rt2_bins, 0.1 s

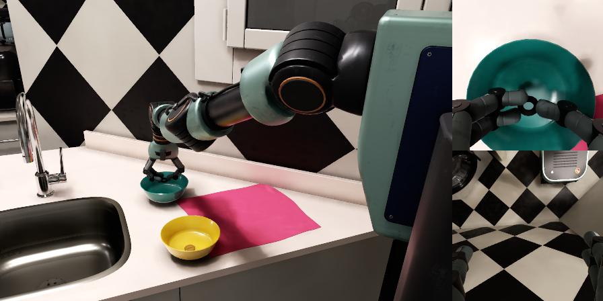R 411 -361 299, 0 0 -100, 0 100 0, 126, tips 0 -75 146, 12 74 147, -12 74 147. L 441 733 62, 11 11 -99, 48 -88 -4, 11, tips 0 17 130, 12 -8 130, -12 -14 131. Camera -446 142 627, 84 36 -40, 40 -92 2

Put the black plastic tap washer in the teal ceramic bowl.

0 128 128 128 128 128 128 0 128 128 128 128 128 128 128 128 128 128 128 117 129 126 128 255 128 128 128 128 128 128 128 128 128
